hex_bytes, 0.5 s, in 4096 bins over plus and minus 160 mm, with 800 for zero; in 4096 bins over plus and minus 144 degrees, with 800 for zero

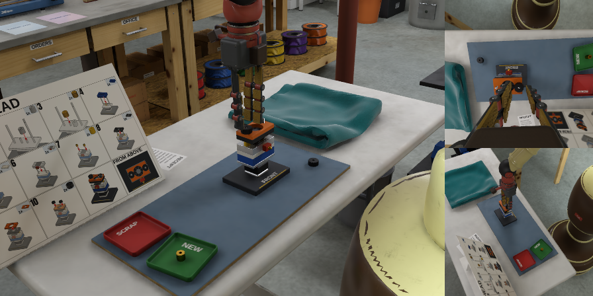R 26 454 987, 0 100 0, -66 0 -75, 35. Camera 631, -3 47 88, 100 6 0

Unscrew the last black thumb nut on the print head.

7F680687D800800800BC3
